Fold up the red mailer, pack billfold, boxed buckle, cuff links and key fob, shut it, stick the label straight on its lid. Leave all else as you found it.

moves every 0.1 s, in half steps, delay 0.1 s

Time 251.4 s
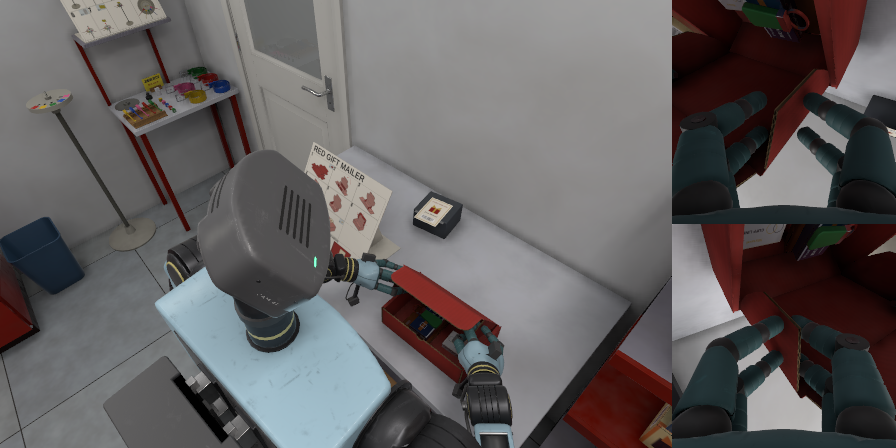C544 R556709369521544588419458540002t518493631i519511631m481510631r481492631e532682245 L521709411590543505475542587043t518532630i519473631m481471631r481527631e396684394

Ri500492497m500486494r500509496 Lt500499500m500496500
Lt500494500
Rt500506497m500486493
Rr500510495 Lm500499500
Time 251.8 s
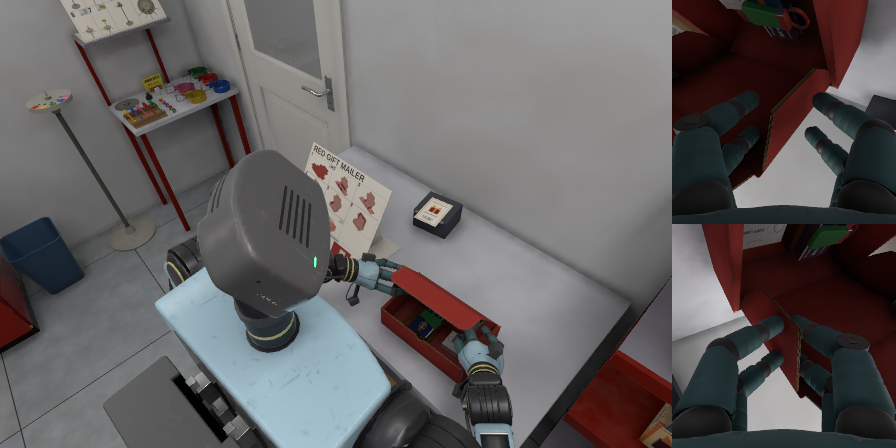C544 R556709369521544588419458540002t518493631i519511631m481510631r481492631e532682245 L521709411590543505475542587044t518530631i519471631m481468631r481529631e396684394

Lm500501500
Ri500492497m500485493
Lm500502500
Ri500491497r500510495
Lm500502500
Rt501506498m500485492 L498500499
L493510492501502503500m500502500
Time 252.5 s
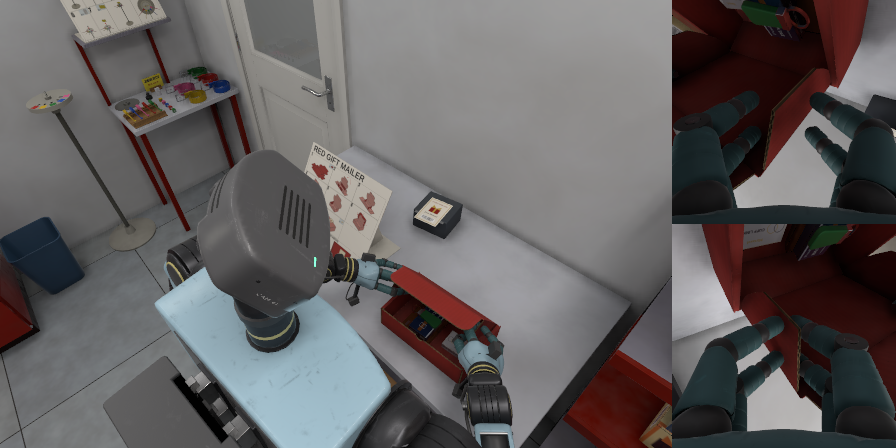C544 R556709369521544588419458540001t518493631i519510631m481509631r481492630e532682245 L521709411590543505475542587043t518530631i519471631m481470631r481529631e396684394

Rm500484492r500510495 L486522482505502504500
Rt500506498 L476524471505504504500
L465516463505502504500
L458510459505504504500
